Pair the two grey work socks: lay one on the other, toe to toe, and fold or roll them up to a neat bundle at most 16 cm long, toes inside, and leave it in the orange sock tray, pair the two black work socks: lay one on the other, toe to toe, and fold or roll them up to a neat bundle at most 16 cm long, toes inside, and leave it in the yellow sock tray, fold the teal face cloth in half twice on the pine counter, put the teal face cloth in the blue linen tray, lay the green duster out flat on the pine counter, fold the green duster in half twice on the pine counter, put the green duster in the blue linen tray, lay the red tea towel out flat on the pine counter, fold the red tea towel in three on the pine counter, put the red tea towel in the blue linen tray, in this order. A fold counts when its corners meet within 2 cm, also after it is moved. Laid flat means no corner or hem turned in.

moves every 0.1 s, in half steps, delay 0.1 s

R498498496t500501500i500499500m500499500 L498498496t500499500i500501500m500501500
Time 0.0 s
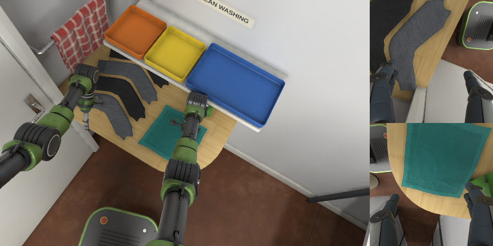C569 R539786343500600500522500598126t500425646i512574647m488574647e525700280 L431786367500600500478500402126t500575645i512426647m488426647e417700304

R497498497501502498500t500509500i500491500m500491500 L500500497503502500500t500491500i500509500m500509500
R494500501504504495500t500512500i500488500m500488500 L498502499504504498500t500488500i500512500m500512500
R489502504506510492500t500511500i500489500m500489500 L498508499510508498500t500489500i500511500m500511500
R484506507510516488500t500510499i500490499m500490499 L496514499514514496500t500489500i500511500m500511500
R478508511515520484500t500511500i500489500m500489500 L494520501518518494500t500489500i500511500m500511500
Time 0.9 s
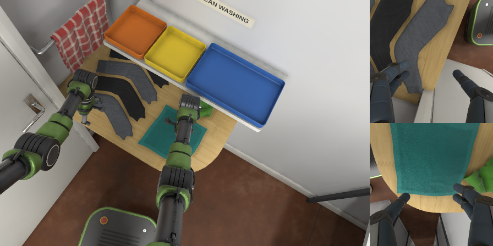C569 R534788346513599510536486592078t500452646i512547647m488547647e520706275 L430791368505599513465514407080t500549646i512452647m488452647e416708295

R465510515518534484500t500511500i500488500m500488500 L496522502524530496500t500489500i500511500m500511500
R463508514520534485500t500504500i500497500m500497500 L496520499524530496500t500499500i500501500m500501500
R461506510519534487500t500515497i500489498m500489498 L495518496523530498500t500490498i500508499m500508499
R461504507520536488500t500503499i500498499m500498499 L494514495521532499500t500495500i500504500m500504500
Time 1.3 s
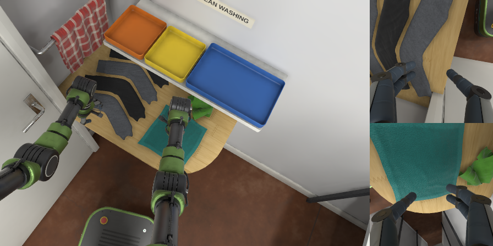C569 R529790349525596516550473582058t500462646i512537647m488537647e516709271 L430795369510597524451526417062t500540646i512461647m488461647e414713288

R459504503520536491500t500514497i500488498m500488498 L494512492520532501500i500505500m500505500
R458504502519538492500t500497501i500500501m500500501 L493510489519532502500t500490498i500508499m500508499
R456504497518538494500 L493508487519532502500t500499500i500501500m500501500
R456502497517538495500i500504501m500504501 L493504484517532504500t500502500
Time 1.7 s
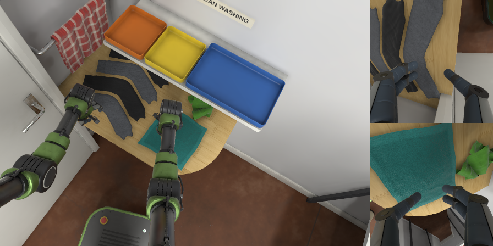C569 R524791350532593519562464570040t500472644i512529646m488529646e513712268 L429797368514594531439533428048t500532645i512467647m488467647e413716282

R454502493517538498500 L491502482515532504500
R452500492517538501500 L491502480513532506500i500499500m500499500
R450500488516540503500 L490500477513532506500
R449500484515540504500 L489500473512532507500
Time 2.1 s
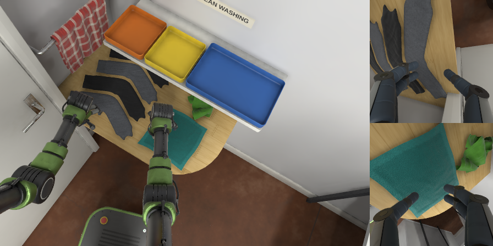C569 R516792350539590520575457549050t500466645i512533647m488533647e509715262 L428798366518591536426537444050t500534645i512467647m488467647e411721272

R447498483513540506500 L487498471511532509500
R447500480513540506500 L487496469510530510500
R445498479512540507500 L485494467510530510500
R445500476511540509500 L485492465508530512500
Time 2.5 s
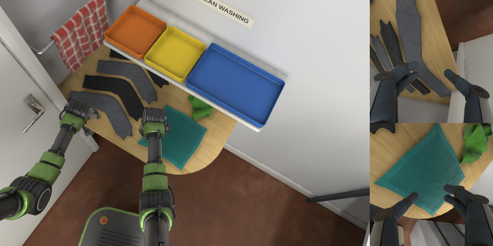C569 R508792347541590518585456528050t500466645i512533647m488533647e507717257 L426797362521590538416536460050t500534645i512467647m488467647e409724264

R442498476511538512500 L482492462508530512500
R440498472510538513500 L482492459507530513500
R440496472509538515500 L480490458506528512500
R440496469507538516500 L480488458504528514500
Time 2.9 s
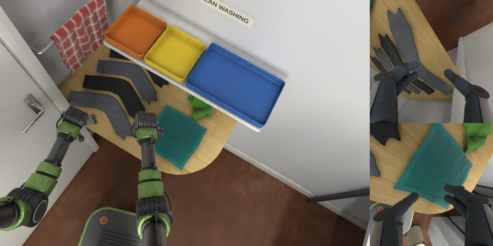C569 R498791344539591514591460507050t500466645i512533647m488533647e505720252 L423796356521590538408532475050t500534645i512467647m488467647e407726255

R437496470506538518500 L478488457503528515500
R436496468505538519500 L477486455502526517500
R436494468506538521500 L477486453502526517500
R435494465504536521500 L475484454502526517500
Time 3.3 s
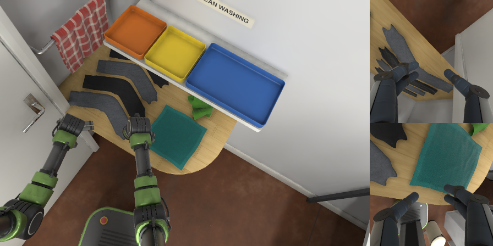C569 R490791340534594510594467489050t500466645i512533647m488533647e505721248 L420795351520591537404526488050t500534645i512467647m488467647e405727249

R435494463502536523500 L474482453502524517500
R434490464501534524500 L475482451499524517500
R432490463501534524500 L472480452499524517500
R432488463500534526500 L472478452498524519500
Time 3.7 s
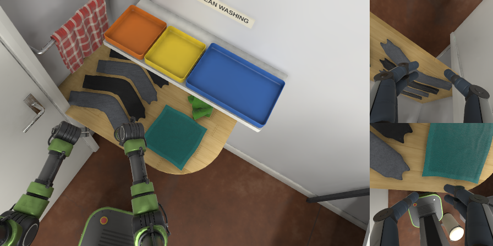C569 R478790334523597505593480468050t500466645i512533647m488533647e504723241 L416792343516593534401516503050t500534645i512467647m488467647e403727239

R432488463499534527500 L472478452498522519500
R434486464499532527500 L472478452498520519500
R440486466497528526500 L474478456497518516500
R450486470498522522500 L478480464499516514500
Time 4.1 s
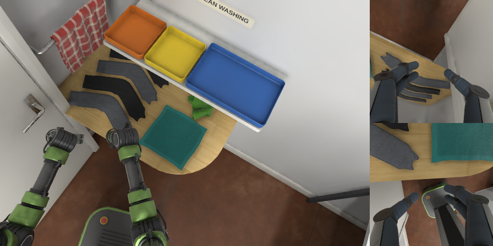C569 R468789329511599502588491454050t500466645i512533647m488533647e504724237 L412790336511594532401507514050t500534645i512467647m488467647e401727233

R462488477497518516500 L481484472498512512500
R475492483498512512500 L488490480
R486494491 L493494489499504504500
R494496495
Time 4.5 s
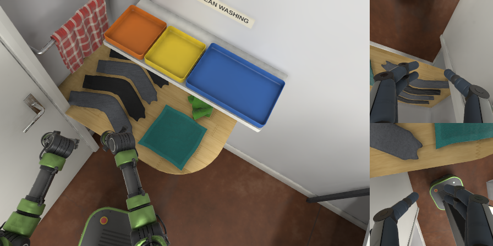C569 R461787325501600500583499444050t500466645i512533647m488533647e504725234 L408787331507595530402501521050t500534645i512467647m488467647e400726227

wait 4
L501498496
R501498496
L501498496
L501498496
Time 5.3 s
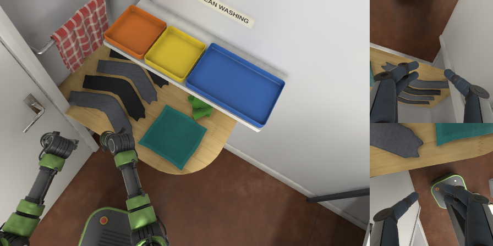C569 R460786324500600500582500443050t500466645i512533647m488533647e505725233 L408787331507595530402500522050t500534645i512467647m488467647e400726227

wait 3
L501498498
hold
R501498498e500508500 Le500508500
Re500514500 Le500514500
Re500520500 Le500520500
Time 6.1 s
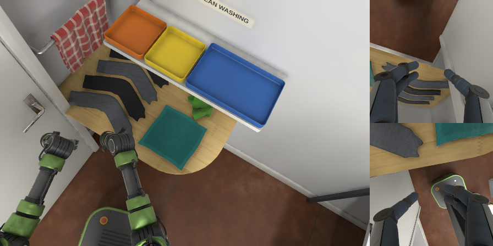C569 R460786324500600500583500443050t500466645i512533647m488533647e505726233 L408787331507595530402500522050t500534645i512467647m488467647e400727227

Re500524500 Le498524499
Re500530500 L500496497e500528500
Re500534500 Le500534500
Re499538502 Le500538500
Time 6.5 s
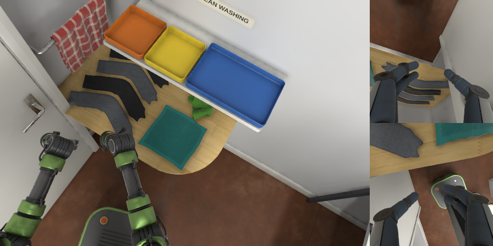C569 R460787324500600500583500444050t500466645i512533647m488533647e505730233 L408786331507595530402500522050t500534645i512467647m488467647e400731226

R500496497e499542502 Le500542500
Re499546504 Le500546503
Re499550504 L501498498e500550503
Re498552506 Le501554506
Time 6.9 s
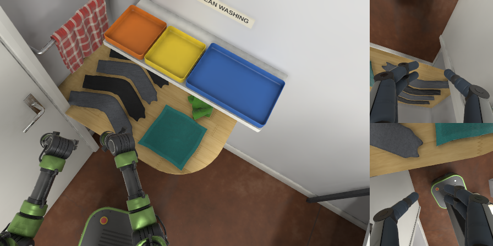C569 R460786324500600500583500443050t500466645i512533647m488533647e505737233 L408786331507595530402500522050t500534645i512467647m488467647e400738226

Re497554507 Le502556507
Re497554510 Le501558508
Re497554510 Le502558510
R501498498e496554512 Le504558511
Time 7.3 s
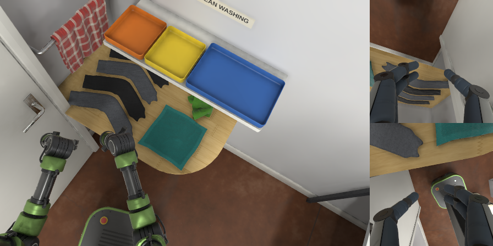C569 R460786324500600500583500443050t500466645i512533647m488533647e504745234 L408786331507595530402500522050t500534645i512467647m488467647e400747227

Re494554513 Le503558513
Re496554515 Le503560515
Re495554516 Le505560517
Re495554516 Le505560519
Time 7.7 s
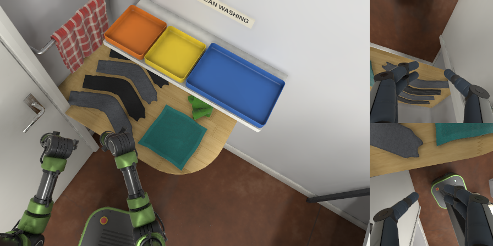C569 R460786324500600500583500444050t500466645i512533647m488533647e504754236 L408786331507595530402500522050t500534645i512467647m488467647e400756229

Re493554518 Le505560519
Re492552519 Le505560522
Re494552521 Le507560523
Re492552522 Le507560526
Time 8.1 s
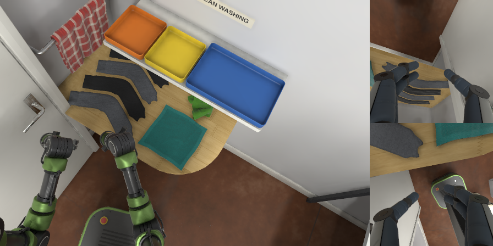C569 R460786324500600500583500444050t500466645i512533647m488533647e503762239 L408786331507595530402500521050t500534645i512467647m488467647e401765232

Re491552524 Le507560526
Re491550524 Le507560529
Re490550525 Le509558530
Re491548526 Le509558533
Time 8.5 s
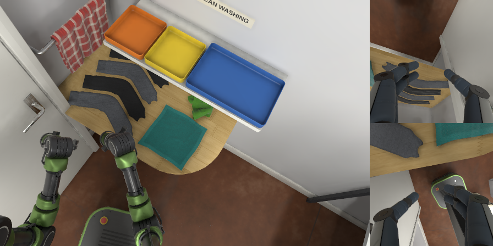C569 R460786324500600500583500444050t500466645i512533647m488533647e501770242 L408786331507595530402500522050t500534645i512467647m488467647e402774237

R501500498e491546526 Le509554533
Re491540524 L500500497e507548529
Re494532521 Le507540526
R500500497e493526518 Le505532522
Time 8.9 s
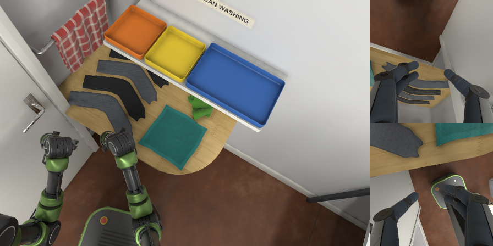C569 R461786324500600500583500444050t500466645i512533647m488533647e500777246 L408786331507595530402500522050t500534645i512467647m488467647e404782241

Re494522513 L501500498e505526519
L501500498e503520515
Le504516511
R501500498
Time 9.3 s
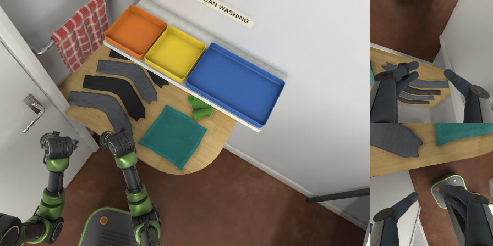C569 R460786324500600500583500444050t500466645i512533647m488533647e499779247 L408786331507595530402500522050t500534645i512467647m488467647e404785243

hold
hold
hold
B501501499
B508505493
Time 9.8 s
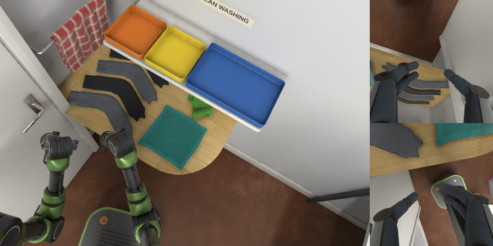C569 R460786324500600500583500444050t500466645i512533647m488533647e499780248 L408786331507595530402500522050t500534645i512467647m488467647e404786244

B519511484
B531518474
B542524465
B550528458
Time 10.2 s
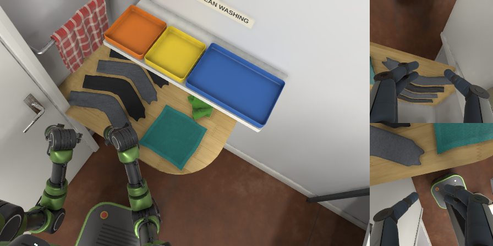C569 R465786335500600500578500438050t500466645i512533647m488533647e498780257 L413786345509595530404500528050t500534645i512467647m488467647e403786260

B555530454
B556531452
B555530453
B551528456
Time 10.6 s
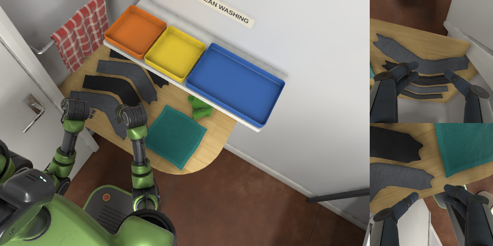C569 R473787357500600500570500429050t500466645i512533647m488533647e497780272 L423787373512595528408500539050t500534645i512467647m488467647e403786284

B545525462
B536520470
B524514479
B512507490
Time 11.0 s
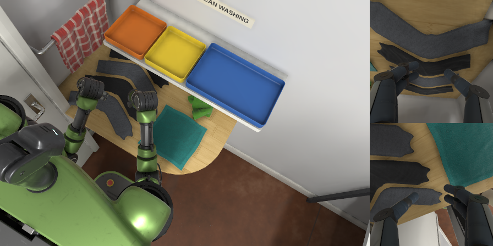C569 R483787374500600499563500422050t500466645i512533647m488533647e498780287 L435787395515595526413501549050t500534645i512467647m488467647e406786310

hold
hold
hold
hold
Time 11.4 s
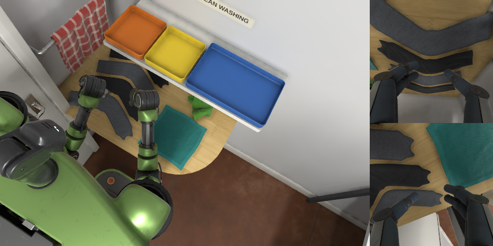C569 R484786373500600500562500422050t500466645i512533647m488533647e499780289 L436786395515595527413500550050t500534645i512467647m488467647e407786314

hold
hold
hold
hold
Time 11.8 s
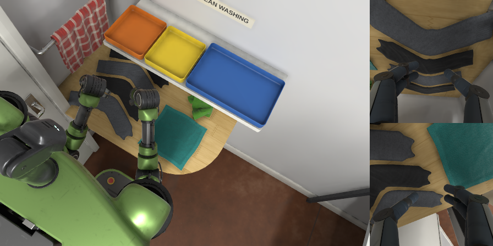C569 R484787375500600500562500422050t500466645i512533647m488533647e499780290 L436787396515595526413500550050t500534645i512467647m488467647e407786315

hold
hold
hold
R500504503 L498506506500498500500
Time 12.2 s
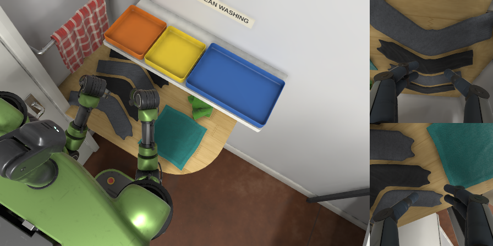C569 R484787374500600500562500422050t500466645i512533647m488533647e499780290 L436786396515595526413500550050t500534645i512467647m488467647e407786315

R501512506503502500500 L496514512502496501500
R501522511506502499500 L491524524503494503500
R500532518506502499500 L489534535503492503500
R500540526508504499500 L487544548505490504500
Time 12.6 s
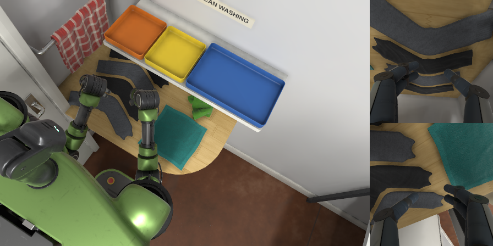C569 R484789376500600501561501421050t500466645i512533647m488533647e499780289 L435789398514595527412499548050t500534645i512467647m488467647e407786315

R502546532508504499500 L486550558503488505500
R504548537511504499500 L485552563505488507500
R505548538511504499500 L488550565505486507500
R506546541511504499500 L490550566506486505500
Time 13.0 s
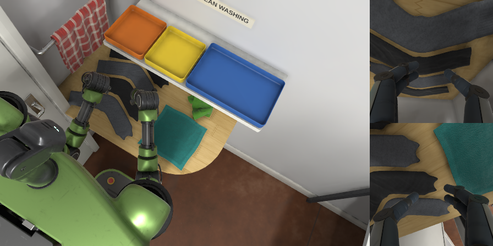C569 R485796381501600505560504420050t500466645i512533647m488533647e499781288 L433797408510595530409496542050t500534645i512467647m488467647e408786317

R506544541511506499500 L491546568506486505500
R506542543511506499500 L492544571506486505500
R506540546510506498500 L493540572505486504500
R508538550506506499500 L497536577499486502500
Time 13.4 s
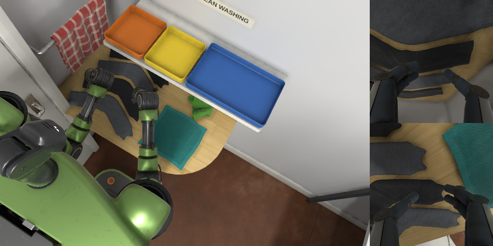C569 R485803388502599511558508419050t500466645i512533647m488533647e499781287 L432804419505594533407493535050t500534645i512467647m488467647e410786321

R510536554500506500500 L498534581494488501500
R512534561494506501500 L502532587488488498500
R514532565493506502500 L504530591487488497500
R514530565490506502500 L506526590485488496500
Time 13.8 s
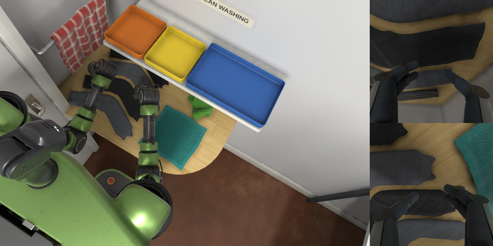C569 R487809399502600509555507417050t500466645i512533647m488533647e499778295 L431811434503596529404494528050t500534645i512467647m488467647e415782336

R514528563490508502500 L506522585485488496500
R514524555490506502500 L506520572485490496500
R511522547490506502500 L506518559484490497500
R509518536 L506514543483492499500
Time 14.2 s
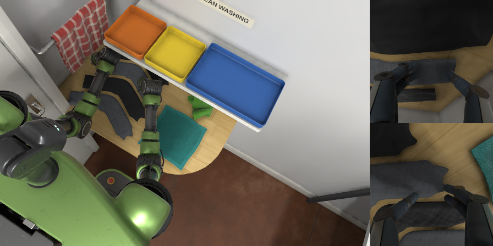C569 R489814408501600504552503414050t500466645i512533647m488533647e499772305 L432815446503598520403498523050t500534645i512467647m488467647e419776350

R507516526493502502500 L505510532483494502500
R505512517 L504506521486496501500
R504508511 L503504513489498501500
R502504504
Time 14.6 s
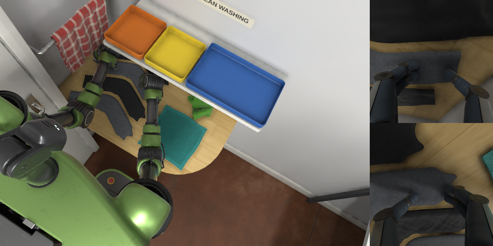C569 R490816412500600500551500414050t500466645i512533647m488533647e500769310 L433817450502599512402500520050t500534645i512467647m488467647e421772359

R502500501500500500500
hold
hold
hold
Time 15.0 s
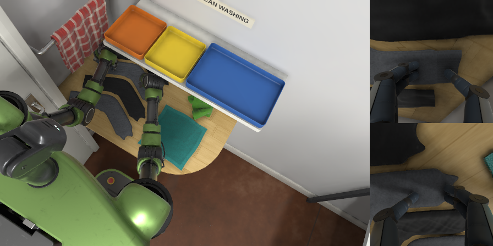C569 R490817412500600500551500414050t500466645i512533647m488533647e500769310 L433817451502599511402500520050t500534645i512467647m488467647e421771360

hold
hold
R500498497
hold
hold
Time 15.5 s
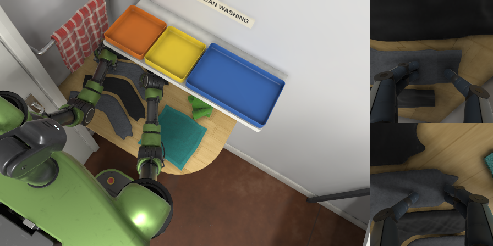C569 R490817412500600500551500414050t500466645i512533647m488533647e500769311 L433817451502599511402500520050t500534645i512467647m488467647e421771360

hold
R500502497 L501500498
R501504498 L501504498
R501508498 L501506498
R501508498 L501508496
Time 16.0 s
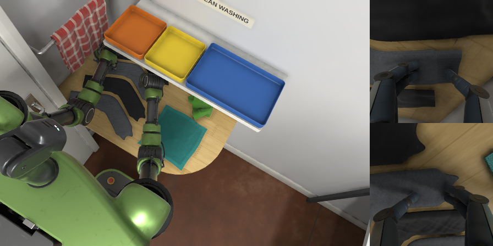C569 R490817412500600500551500414050t500466645i512533647m488533647e500769310 L433817451502599511402500520050t500534645i512467647m488467647e421771360

hold
L500504497
hold
Li500499501
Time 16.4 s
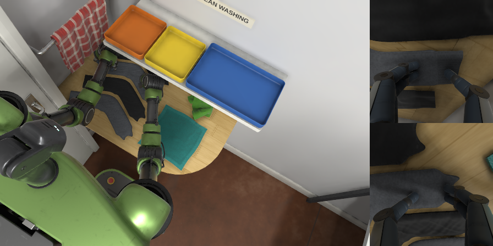C569 R490818412500600500551500414050t500466645i512533646m488533646e500769311 L433818451502599511402500520050t500534645i512468646m488467647e421771360

hold
Li500499501
hold
R498502499t500507499i500495499m500495499 L503504497t500493499i500505500m500505499
Rt500515497i500489498m500489498 Lt500485497i500511498m500512498
R499504502t500525492i500480495m500480495 L505504497t500475492i500520495m500520495
R497502503t500529488i500476493m500476493 L505504497t500472488i500525493m500523493
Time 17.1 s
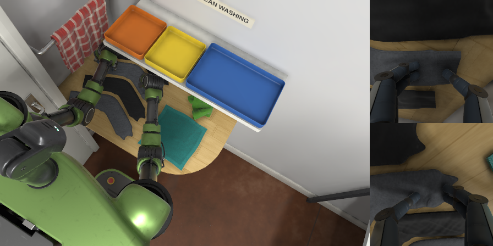C569 R490818413500600500551500414040t500472644i512529646m488529646e500769311 L433818451503599511402500520040t500528644i512470646m488472646e421771360

R497500503t500519492i500482495m500482495 L505502497t500481493i500518496m500517496
R497498503t500508498i500492499m500492499 L505498497t500493499i500509499m500508499
R496498502t500497504i500501502m500501502 L507496495500500500500t500504504i500500502m500499502
Rt500489507i500508504m500507504 L507496495t500512507i500493504m500492504
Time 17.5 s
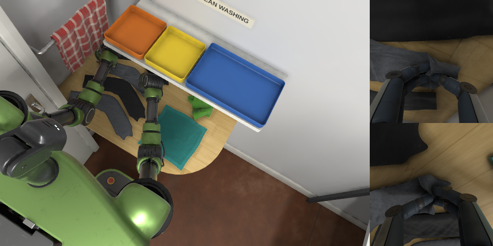C569 R489819413500600500551500414000t500495637i512509641m488509642e500768312 L434819451502599511402500520000t500504637i512491642m488491642e422771359

R497498503t500483508i500512505m500512505 L507498495t500517507i500488504m500488504
R497498503t500488506i500509504m500509504 L507498498t500512506i500490504m500491504
R497500503t500493503 L508500496i500491504
R497502503 Lt500500502i500496503m500501501
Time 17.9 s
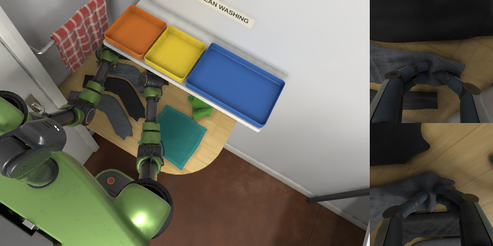C569 R489818414500600500551500414020t500481645i512518646m488518646e499767312 L435818450502599510402500520019t500519645i512484645m488481646e422770360

Rt500505498i500496499m500496499 L508504496t500494498i500503500m500506498
R497504503t500513495i500489497m500489497 L508504496t500484493i500511496m500514495
R497504503t500522490i500482493m500482493 L508504496t500476488i500517493m500519492
R497502503t500525487i500479491m500479491 L505502497t500479489i500517493m500517493
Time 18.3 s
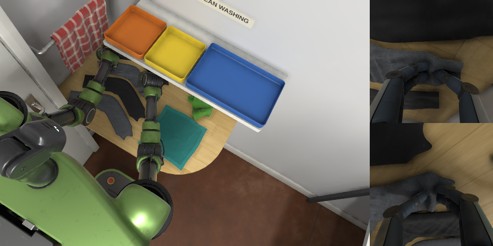C569 R489818415500600500551500414012t500486643i512515645m488515645e499767313 L436818450502599510402500520009t500513643i512488644m488487645e422770360

R497498503i500484493m500484493 L505498497t500484491i500514494m500514494
R497496503 L507498495t500484491i500515494m500514494
R497498503t500516491m500485493 L507498495m500515494
R497498503i500485493m500484493 L507498495t500483491
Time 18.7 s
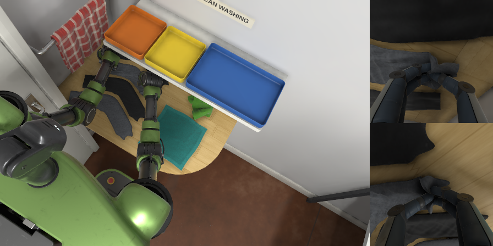C569 R488819416500600500551500414000t500495639i512507643m488507643e499766314 L437819450502599510402500520000t500505639i512494643m488494643e423770360

Rt500517491 Li500515493m500515493
Lt500482490
Li500516493
Rt500518490i500484493m500483492
Lm500516492
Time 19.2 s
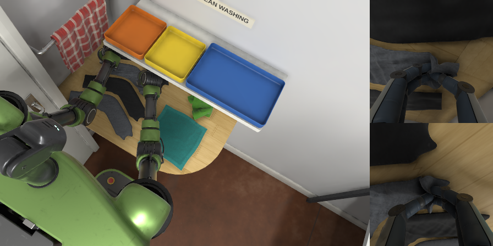C569 R488818416500600500551500414000t500495640i512506644m488507644e499766314 L438818450502599510402500520000t500505640i512494643m488494643e423770360

Ri500484492 Lt500481489i500516492
Rt500519489 L501500498
hold
Ri500483492m500482491
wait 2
L500498497503500500500
R500498497501500498500i500483491 L500496497506500499500
R499494494505500497500 L499494494510502500500
R496490492508500496500 L499490492514502501500
